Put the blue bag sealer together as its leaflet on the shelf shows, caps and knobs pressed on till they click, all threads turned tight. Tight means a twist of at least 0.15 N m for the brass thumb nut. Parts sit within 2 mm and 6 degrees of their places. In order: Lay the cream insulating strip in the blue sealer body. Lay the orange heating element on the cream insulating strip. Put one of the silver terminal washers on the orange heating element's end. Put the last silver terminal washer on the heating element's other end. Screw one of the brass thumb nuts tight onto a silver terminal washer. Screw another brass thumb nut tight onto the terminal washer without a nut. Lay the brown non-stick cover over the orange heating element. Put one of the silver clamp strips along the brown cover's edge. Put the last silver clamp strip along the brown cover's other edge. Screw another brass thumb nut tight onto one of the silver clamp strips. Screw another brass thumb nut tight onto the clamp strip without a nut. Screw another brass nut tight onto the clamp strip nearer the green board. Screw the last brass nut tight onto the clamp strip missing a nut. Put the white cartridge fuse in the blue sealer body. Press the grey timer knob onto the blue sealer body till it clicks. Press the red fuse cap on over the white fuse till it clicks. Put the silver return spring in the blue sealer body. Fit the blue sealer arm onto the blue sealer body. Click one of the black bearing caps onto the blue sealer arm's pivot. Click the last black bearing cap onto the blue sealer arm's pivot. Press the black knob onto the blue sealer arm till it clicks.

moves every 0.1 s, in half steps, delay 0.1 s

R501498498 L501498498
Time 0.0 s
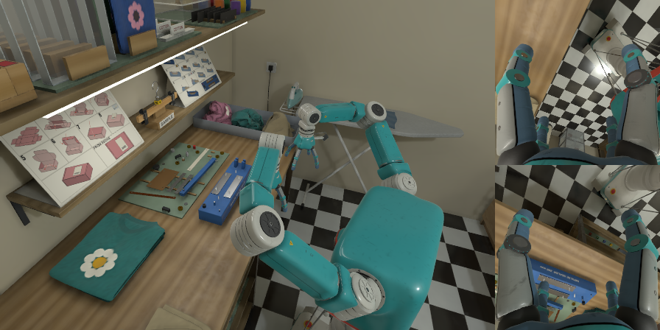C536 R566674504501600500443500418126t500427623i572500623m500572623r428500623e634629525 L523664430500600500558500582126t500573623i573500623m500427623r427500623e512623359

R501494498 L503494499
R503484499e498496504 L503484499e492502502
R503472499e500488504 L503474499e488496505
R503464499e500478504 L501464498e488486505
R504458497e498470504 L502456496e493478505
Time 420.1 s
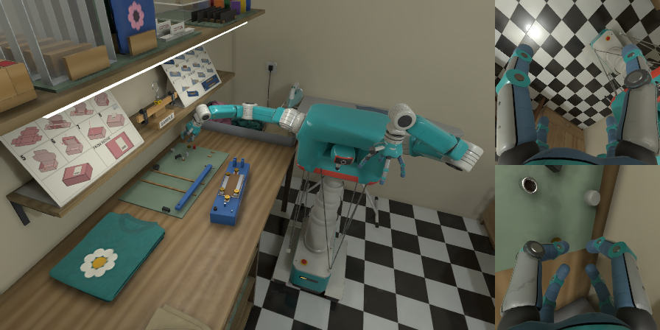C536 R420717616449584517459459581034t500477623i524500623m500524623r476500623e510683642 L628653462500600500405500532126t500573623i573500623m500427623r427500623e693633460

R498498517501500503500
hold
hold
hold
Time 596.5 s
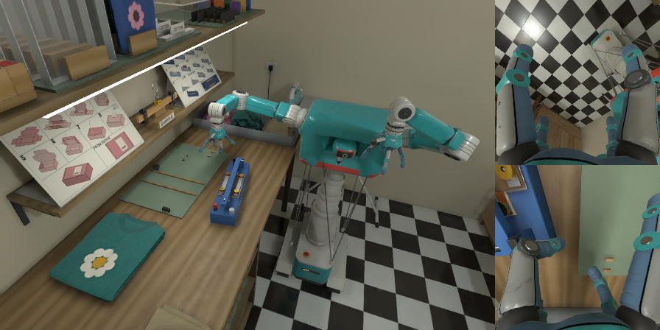C536 R468701564500600502446499584046t500470623i594500610m500530623r408500612e495661629 L634653477500600500405500531126t500573623i573500623m500427623r427500623e700632476

R420496524499430502500i502500498
R437496520499442502500i502500498r498500498
R454498513500458500500i502500498
R470498509500474500500
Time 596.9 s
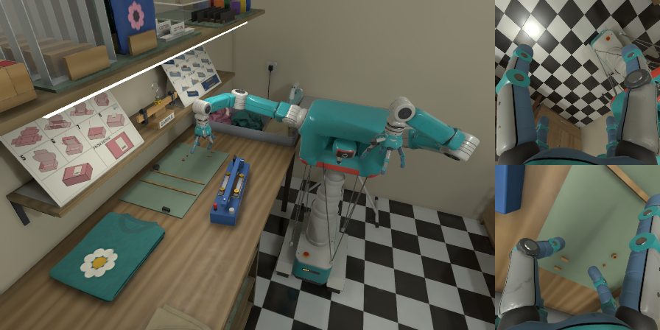C536 R450700569500600500411499546046t500470623i593500612m500530623r409500613e494659626 L634653477500600500405500531126t500573623i573500623m500427623r427500623e700632476

R485496506499486502500i502500498r496500497
Ri502500498
R502498501
Rr497500497
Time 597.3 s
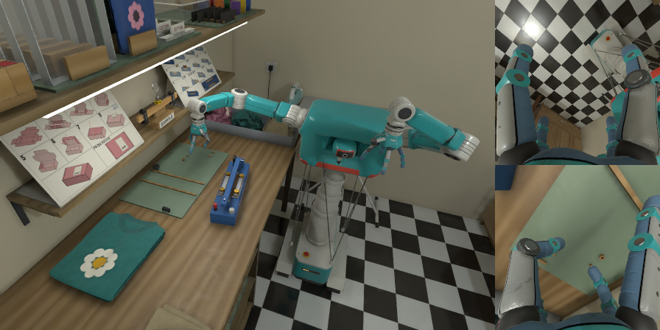C536 R446700570499600500406499534046t500470623i591500613m500530623r408500613e494658625 L634653477500600500405500531126t500573623i573500623m500427623r427500623e700632476

Ri504500497r497500497
Rr497500497
B502500500
Ri503500497 B510500500
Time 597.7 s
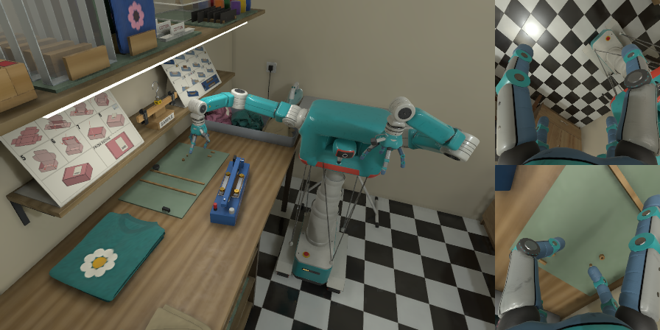C536 R446700570499600500406499535046t500470623i592500612m500530623r407500612e494658625 L634653477500600500405500531126t500573623i573500623m500427623r427500623e700632476

Ri503500497 B520500500
Ri503500497 B530500501
Ri502500498 B539500501
B548500501
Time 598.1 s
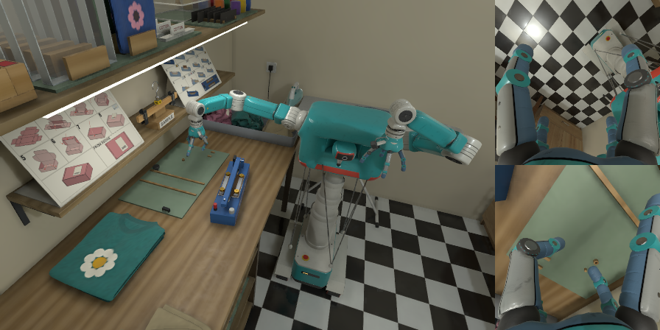C536 R444700564499600500406499535046t500470623i593500612m500530623r407500611e491658617 L632653471500600500405500531126t500573623i573500623m500427623r427500623e697632468

B555500502
Ri502500498 B560500502
Ri502500498 B564500502
Ri502500498 B566500503
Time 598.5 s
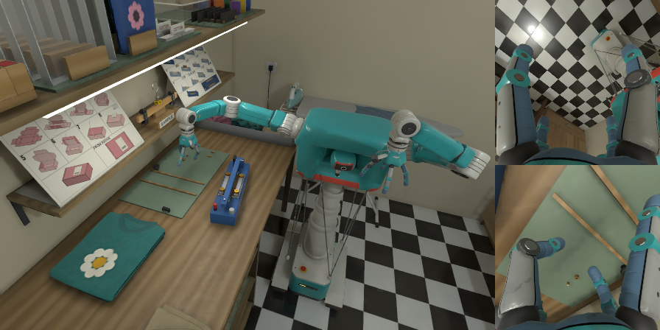C536 R437700543499600500406499535046t500470623i592500612m500530623r407500611e484658594 L625653450500600500405500531126t500573623i573500623m500427623r427500623e690632445

B566501503
B564501503
B560501502
B555501500
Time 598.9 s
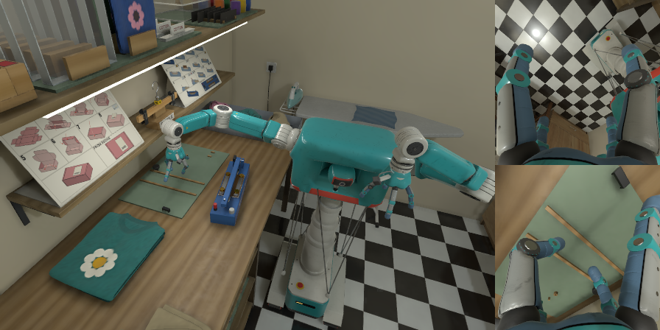C536 R427700510499600500406499534046t500470623i590500614m500530623r407500611e474658566 L616654418500600500405500531126t500573623i573500623m500427623r427500623e681632419

B548501499
B540501499
B530501499
B520501498
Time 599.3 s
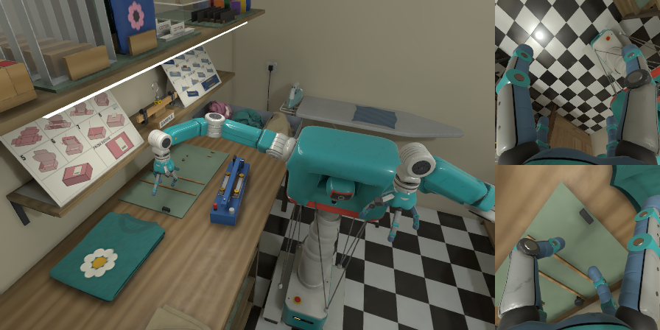C536 R421701489499600500406499534046t500470623i590500614m500530623r407500611e468658545 L610653398500600500405500530126t500573623i573500623m500427623r427500623e675632399

B509501497
hold
hold
hold
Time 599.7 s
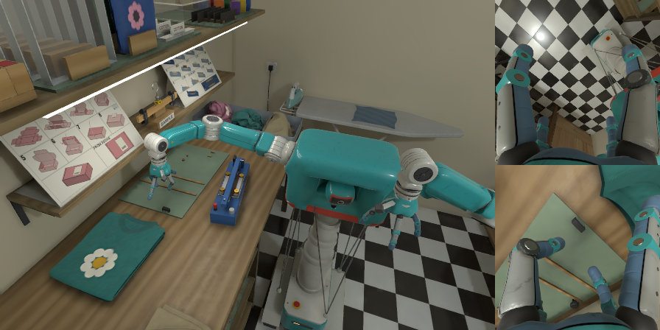C536 R419700485499600500406499534046t500470623i590500614m500530623r407500611e466658540 L608653393500600500405500530126t500573623i573500623m500427623r427500623e674632393

hold
hold
hold
hold
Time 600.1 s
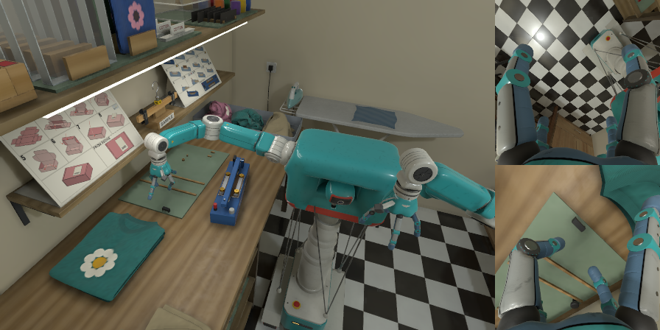C536 R419700485499600500406499534046t500470623i590500614m500530623r407500611e466658540 L608653393500600500405500531126t500573623i573500623m500427623r427500623e673632393

hold
hold
R500522500
R499552497
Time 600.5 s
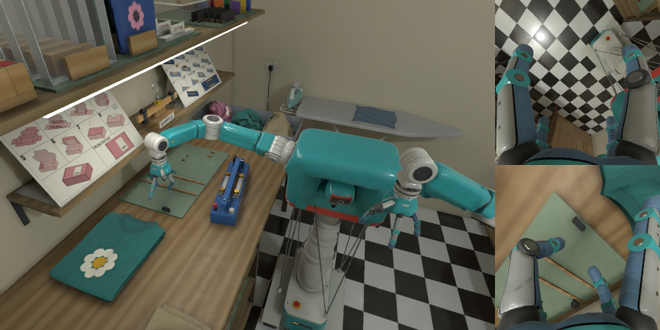C536 R419700485499600500406499534046t500470623i590500614m500530623r407500611e466658541 L608653394500600500405500531126t500573623i573500623m500427623r427500623e673632393

R497578494500502500500
R496594491
R499590493500502500500
R499576497
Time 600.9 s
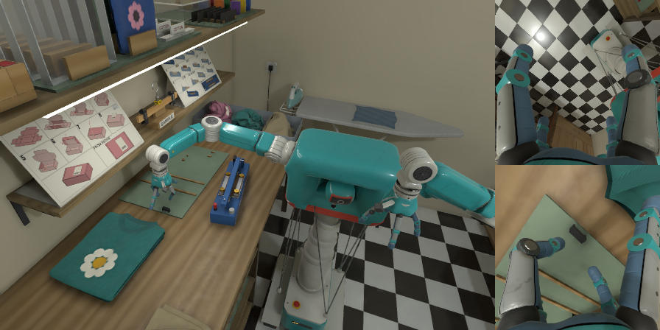C536 R419717484499600500406499535046t500470623i590500614m500530623r407500611e466660540 L608653394500600500405500531126t500573623i573500623m500427623r427500623e673632393

R500554500
R500534500
R500516500
Ri504500496
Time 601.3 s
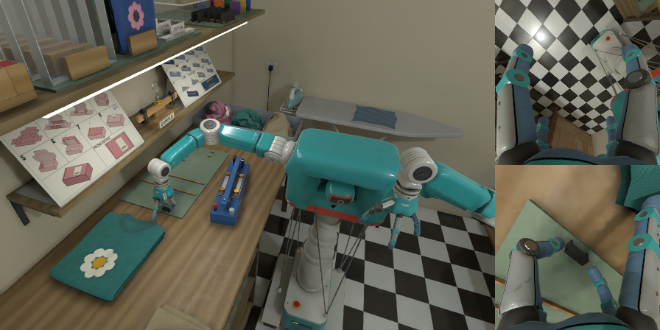C536 R419730483499600500407499536046t500470623i591500613m500530623r407500611e465662538 L608653394500600500405500531126t500573623i573500623m500427623r427500623e673632393

Ri505500496
hold
R503500504i505500496
R502504505i504500496
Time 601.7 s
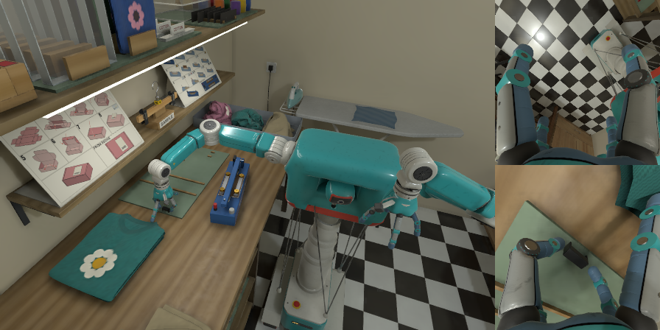C536 R418731483499600500407499536046t500470623i594500611m500530623r407500611e465663538 L608653394500600500405500531126t500573623i573500623m500427623r427500623e673632393

R502508505501500498500i504500496
R500508504i505500495
R501504503i503500497
Ri503500497
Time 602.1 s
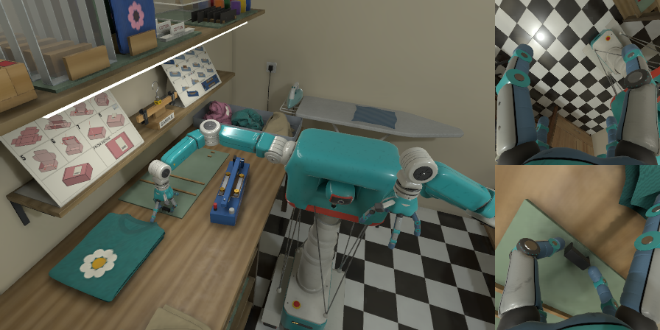C536 R419732484500600500407500536046t500470623i598500607m500530623r407500611e465664538 L608653394500600500405500531126t500573623i573500623m500427623r427500623e673632393

Rt500504500i498500501m500495500
Ri497500503
Rt500505500m500494500
Rt500505500m500494500
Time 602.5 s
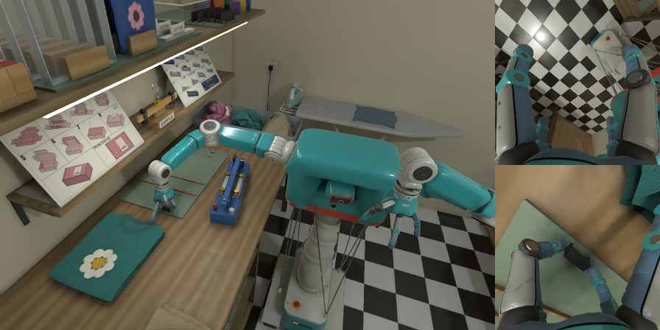C536 R419732484500600500407500536041t500473623i599500605m500527623r406500611e465664538 L608653394500600500405500531126t500573623i573500623m500427623r427500623e673632393

Rt500505500m500494500
Rt500505500m500494500
Rt500507497i497500503m500488495r498500498
Rt500522487i495500505m500467478r500500499
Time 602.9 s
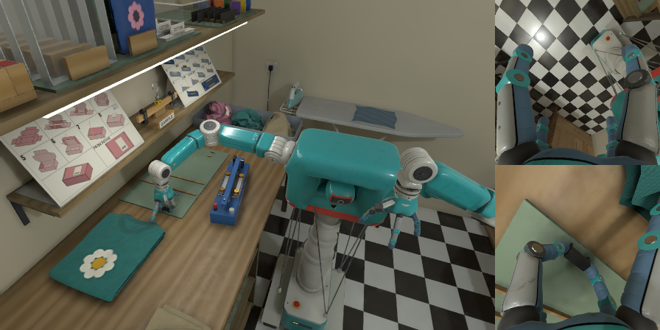C536 R419732484500600499407500536032t500477623i599500606m500523624r406500611e465664538 L608653394500600500405500531126t500573623i573500623m500427623r427500623e673632393

Rt500534474i493500506m500455457r502500502
Rt500537470m500454451r504500503
Rm500454452r504500503
Ri495500504r504500503
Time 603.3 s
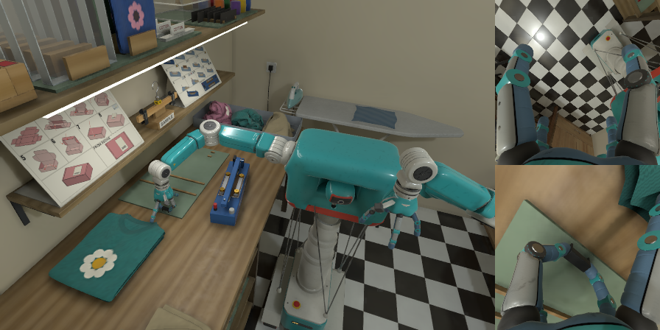C536 R419732484499600499407500536028t500479622i598500607m500520622r409500613e465664538 L608653394500600500405500531126t500573623i573500623m500427623r427500623e673632393

Rr505500503
hold
hold
R503492504r505500503
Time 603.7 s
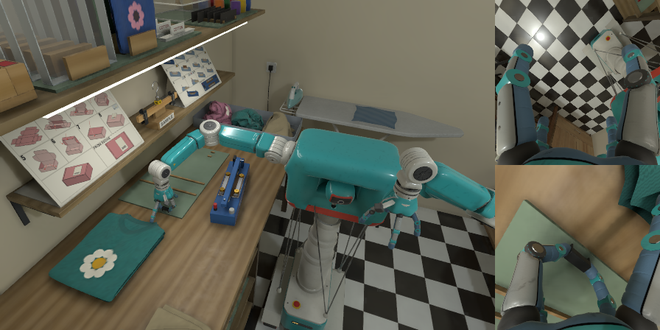C536 R419732484499600499407500536027t500480622i598500607m500521622r414500617e465664538 L608653394500600500405500531126t500573623i573500623m500427623r427500623e673632393

R505482503
R525466496i495500504r505500503
R551452487i495500504
R570440481t500535472i495500504
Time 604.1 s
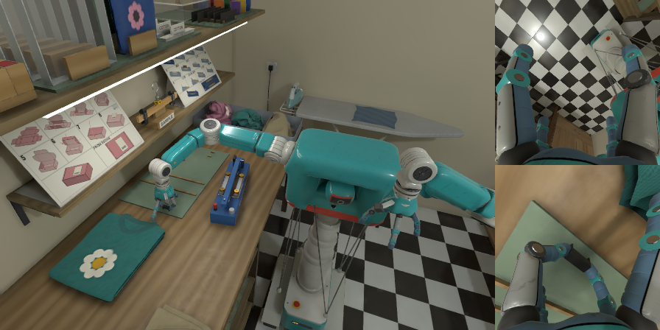C536 R420730484500600500407500536027t500480622i594500610m500521622r419500620e465662540 L608653394500600500405500531126t500573623i573500623m500427623r427500623e673632393

R576432478i495500504
R579430477i494500504
R580430476i494500504
R580432476i494500504
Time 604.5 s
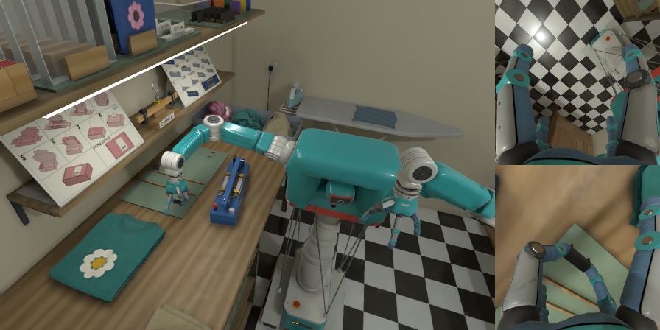C536 R437715479499600500406499535027t500480622i588500615m500521622r421500621e468661545 L608653394500600500405500531126t500573623i573500623m500427623r427500623e673632393

R579434477499506497500i494500503
R578446479499530497500i494500503
R573462479501556498500i494500503
R563480480501578498500
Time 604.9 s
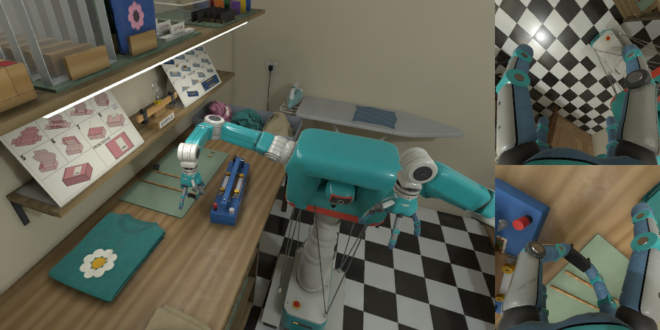C536 R455701474500600501410500544027t500480622i580500619m500521622r421500621e467659544 L608653394500600500405500531126t500573623i573500623m500427623r427500623e673632393

R553492483498590499500e499482493
R549496486498594499500i497500501e500480491
R546498487499594497500e500482488
R541498488501584498500
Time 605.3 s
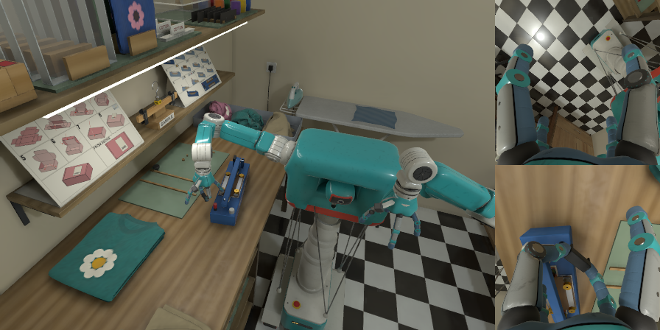C536 R467699470500600501454499589027t500480622i577500621m500521622r421500621e467655542 L608653394500600500405500531126t500573623i573500623m500427623r427500623e673632393

R535498490500570500500
R528498495498552499500
R517498498498534499500
R507498499500516500500
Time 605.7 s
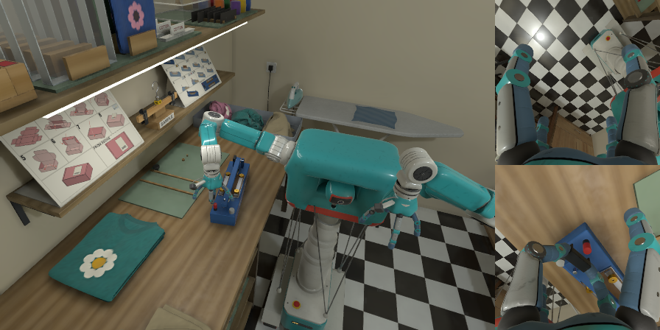C536 R474699468501600501502499600027t500480622i575500622m500521622r421500621e467653540 L608653394500600500405500531126t500573623i573500623m500427623r427500623e673632393

hold
hold
R500496500500500500500
hold
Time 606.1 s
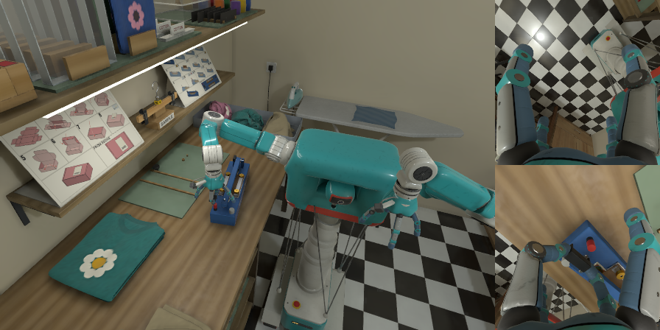C536 R476699467501600501513499599027t500480622i575500622m500521622r421500621e467652539 L608653394500600500405500531126t500573623i573500623m500427623r427500623e673632393

hold
B492500501
R501498503 B478500503
B465499508
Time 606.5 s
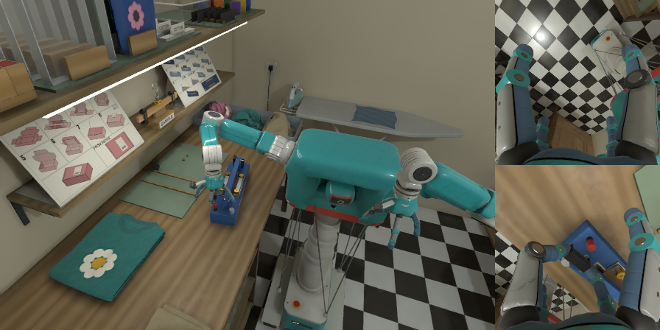C536 R476699468501600501514499599027t500480622i575500622m500521622r421500621e467652541 L608654394500600501405500531126t500573623i573500623m500427623r427500623e673632394

B455498513
B447498514
B443498515
B445498514
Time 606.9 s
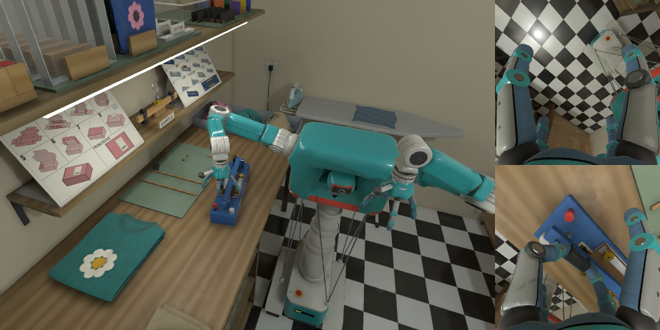C536 R482699486501600501513499599027t500480622i575500622m500521622r421500621e473652558 L615653413500600500405500530126t500573623i573500623m500427623r427500623e680632413

B450498513
B459498511
B472499509
B487499506
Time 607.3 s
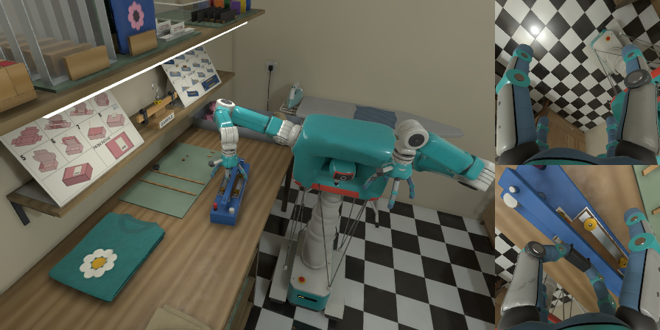C536 R489699503501600500511499599027t500480622i575500622m500521622r421500621e478652576 L622653432500600500404500528126t500573623i573500623m500427623r427500623e688632435

R498500495 B490499503
B480499499
B467499496
B456499492
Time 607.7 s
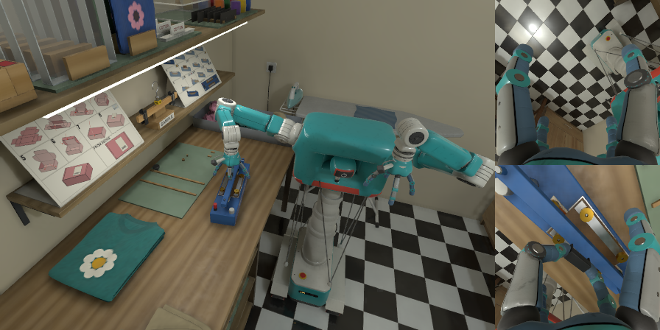C536 R491700507501600501510499600027t500480622i575500622m500521622r421500621e480652581 L625654438500600501404500527126t500573623i573500623m500427623r427500623e691632443

B448499489
B445500487
B445500486
B449499488
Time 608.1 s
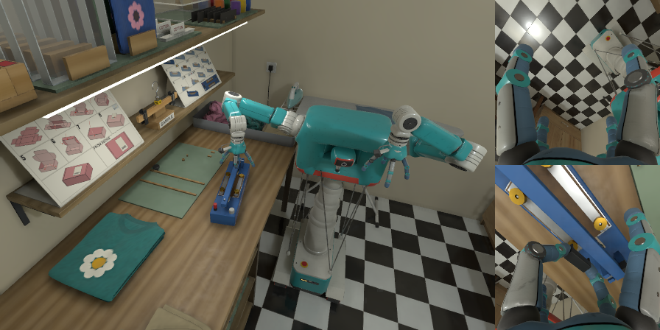C536 R497699533501600501511499599027t500480622i575500622m500521622r421500621e487652605 L631653462500600500404500529126t500573623i573500623m500427623r427500623e696632463

B458499490
B470499490
B485499492
Rm500453451
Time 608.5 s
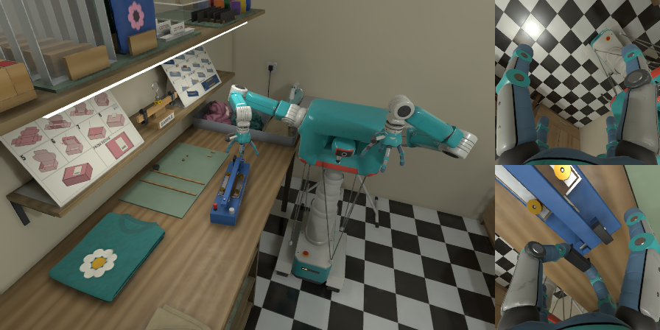C536 R502699554501600500513500599027t500480622i575500622m500521622r421500621e493652625 L635653481500600500405500531126t500573623i573500623m500427623r427500623e700632479

hold
hold
hold
hold
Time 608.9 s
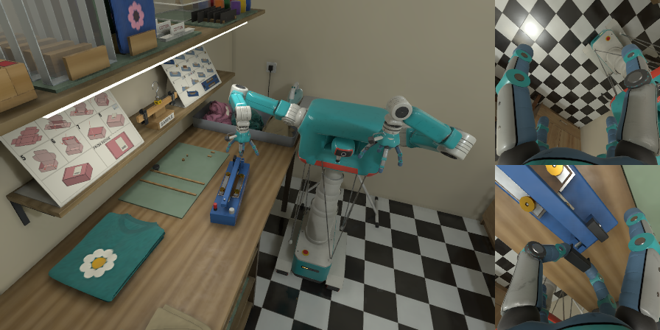C536 R502699555501600501514499599027t500480622i575500622m500521622r421500621e494652627 L633654480500600500405500532126t500573623i573500623m500427623r427500623e699632480

hold
hold
hold
R504514505501500503500
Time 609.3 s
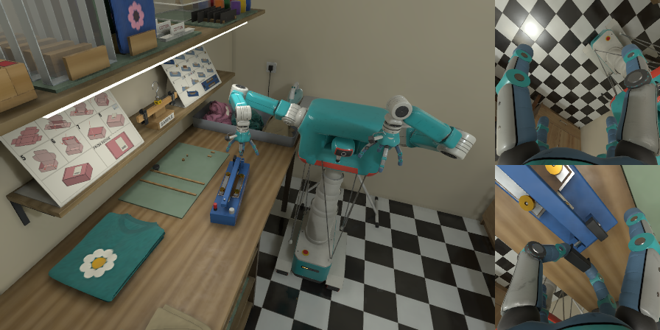C536 R502699555501600501514499599027t500480622i575500622m500521622r421500621e494652627 L633653480500600500405500532126t500573623i573500623m500427623r427500623e699632479

R509530505503500504500
R507532504
R503524504
R503512504
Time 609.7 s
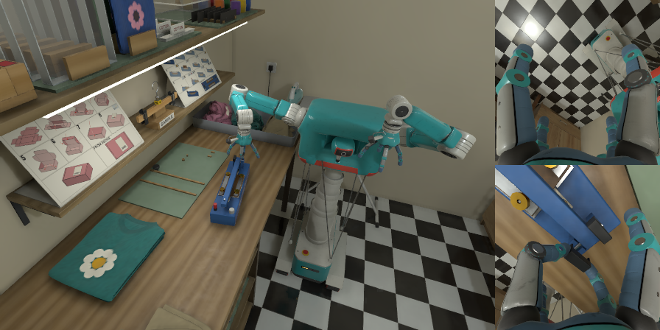C536 R503704556499600502514498599027t500480622i575500622m500521622r421500621e493652627 L633653480500600500405500532126t500573623i573500623m500427623r427500623e699632479

R502502501
hold
hold
hold
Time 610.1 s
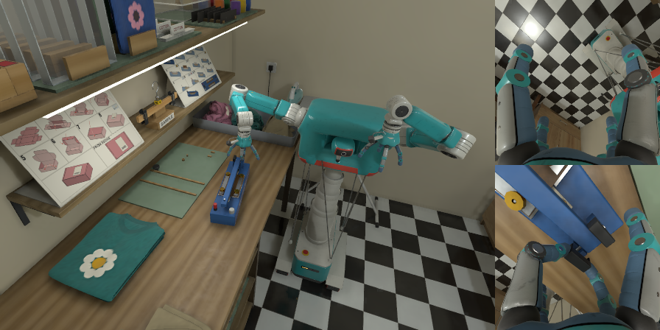C536 R503706556499600502514498599027t500480622i575500622m500521622r421500621e493652627 L633653480500600500405500532126t500573623i573500623m500427623r427500623e699632479

R500500500
R500504500502500501500
R500506500
R500508500
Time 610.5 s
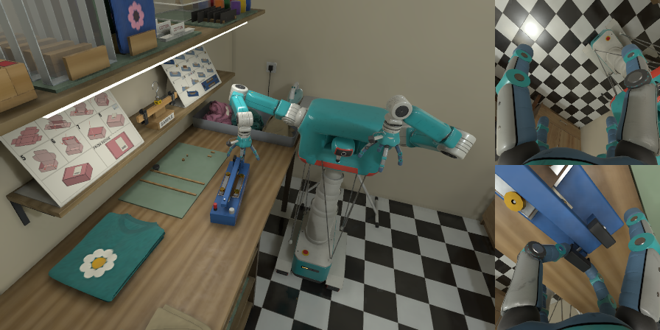C536 R503707556499600502514498599027t500480622i575500622m500521622r421500621e493652627 L633653480500600500405500532126t500573623i573500623m500427623r427500623e699632479

R499508502
R501506503
R502506501
R502506501
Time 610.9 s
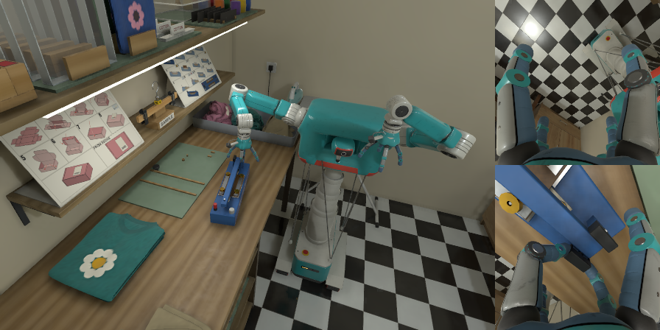C536 R503709556499600503514498599027t500480622i575500622m500521622r421500621e493652626 L633653480500600500405500532126t500573623i573500623m500427623r427500623e699632479

R499498502
hold
R502498501
R502498501
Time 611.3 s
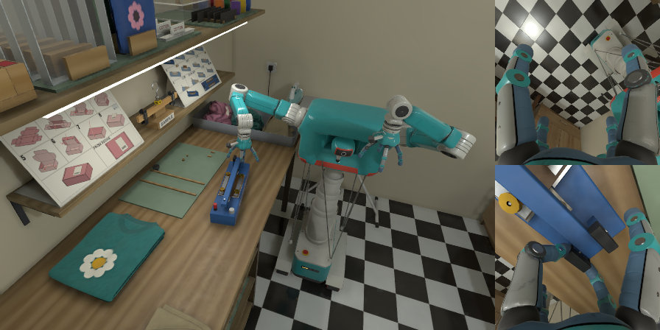C536 R503709556499600503514498599027t500480621i575500622m500521622r421500621e493652626 L633653480500600500405500532126t500573623i573500623m500427623r427500623e699632479

hold
hold
R501502503
R501508503
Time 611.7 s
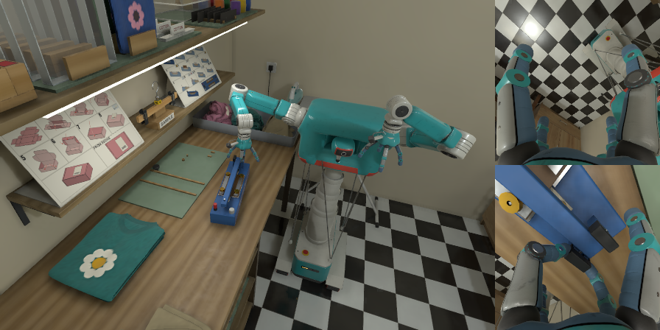C536 R503709556499600503514498599027t500480621i575500622m500521622r421500621e493652626 L633653480500600500405500532126t500573623i573500623m500427623r427500623e699632479

R501512503
R499516502
R499520502
R501522503
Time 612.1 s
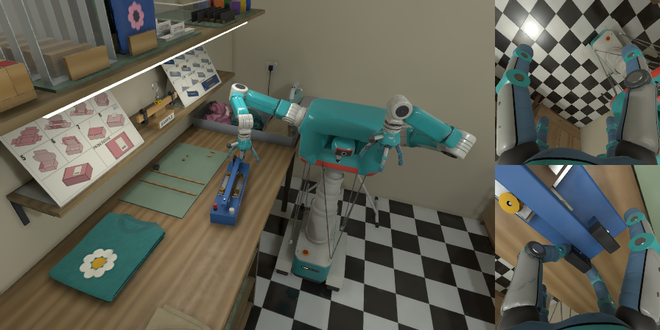C536 R503710556498600502514498599027t500481621i575500622m500521622r421500621e493652626 L634653481500600500405500532126t500573623i573500623m500427623r427500623e699632479

R500524504
R500524504m500452453
hold
hold
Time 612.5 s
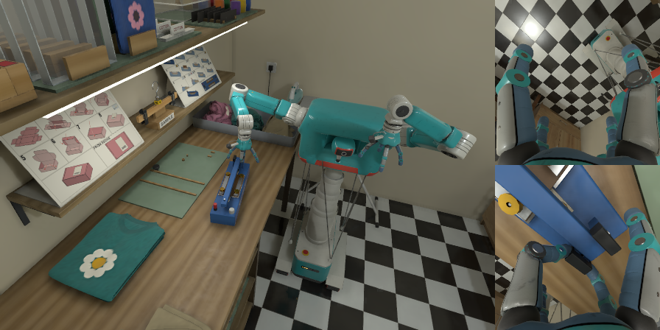C536 R503710555498600502514498599027t500481620i575500622m500522621r421500621e493652626 L634653481500600500405500532126t500573623i573500623m500427623r427500623e699632479

R500518504
R500512504
R500504504
R501498503
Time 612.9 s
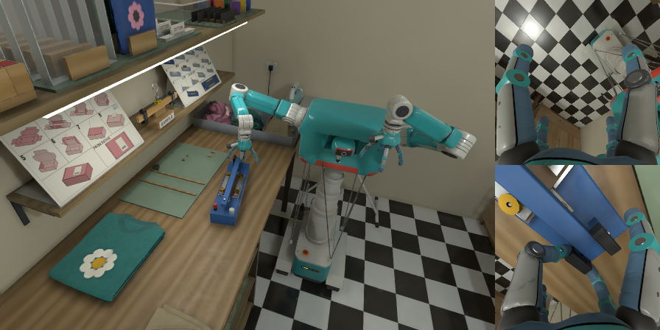C536 R503710555498600502514498599027t500481620i575500622m500522622r421500621e493652626 L634653480500600500405500531126t500573623i573500623m500427623r427500623e699632479

R501496503
R502494505
hold
hold
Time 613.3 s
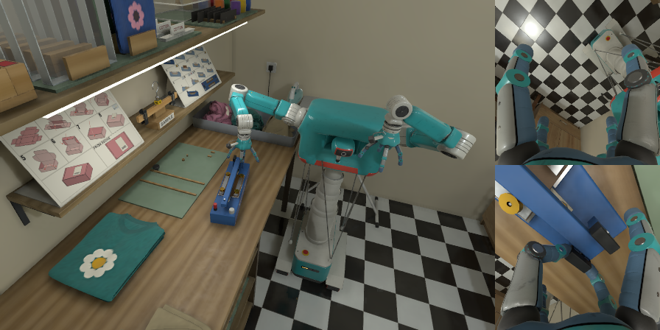C536 R503709556499600503514498599027t500481621i575500622m500521622r421500621e493652626 L633653480500600500405500531126t500573623i573500623m500427623r427500623e699632480

hold
R501498503
hold
R501496503
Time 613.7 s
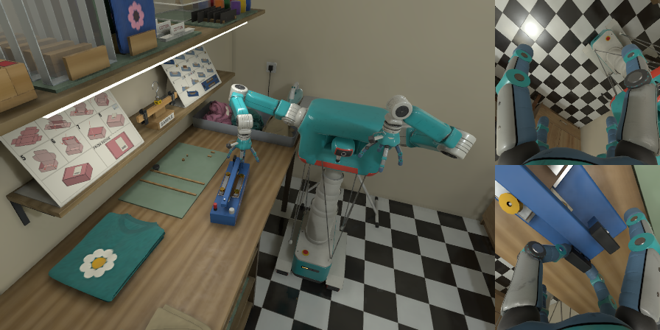C536 R503709556499600502514498599027t500481621i575500622m500522622r421500621e493652626 L633653480500600500405500531126t500573623i573500623m500427623r427500623e699632480

L499498502
R501498503
hold
hold
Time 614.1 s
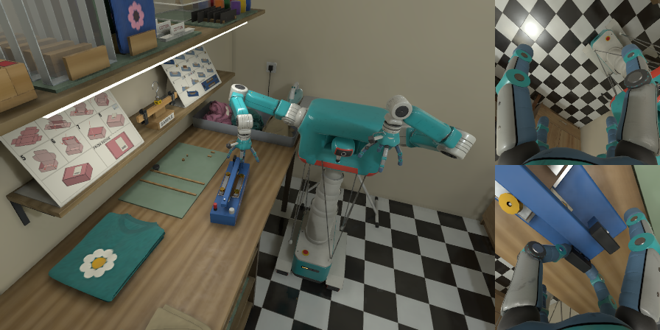C536 R503709556499600503514498599027t500481621i575500622m500522622r421500621e493652626 L633653480500600500405500531126t500573623i573500623m500427623r427500623e699632480

hold
Rt500527483m500461471
Rt500509496m500486494
Rt500499500m500501500
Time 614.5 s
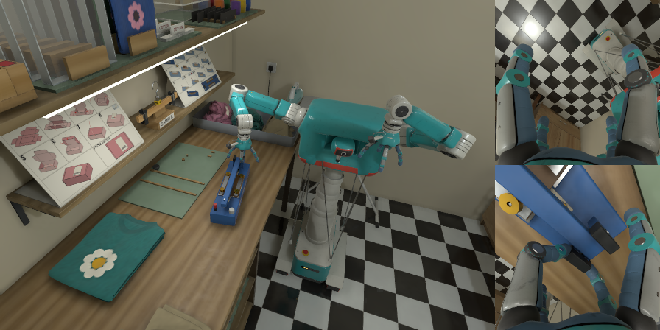C536 R503709556499600503514498599028t500481621i575500622m500522622r421500621e493652626 L633653480500600500405500531126t500573623i573500623m500427623r427500623e699632480

Rt500498500m500502500
Rt500498500m500502500
hold
R500498500t500499500i504500498m500502500r497500498
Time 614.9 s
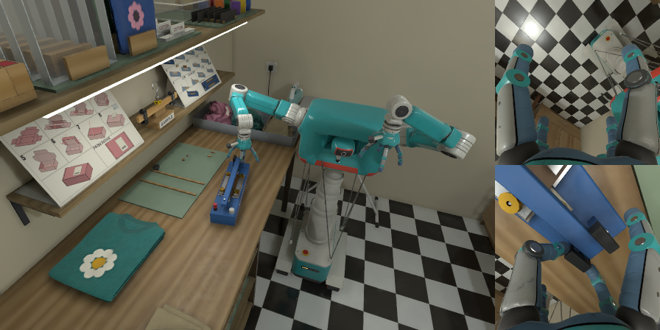C536 R503709556499600503514498599033t500477622i575500622m500524623r421500621e493652626 L633653480500600500405500531126t500573623i573500623m500427623r427500623e699632480

Rt500499500
hold
Rt500499500i508500496m500502500r492500495
Rt500498501i513500493r489500493
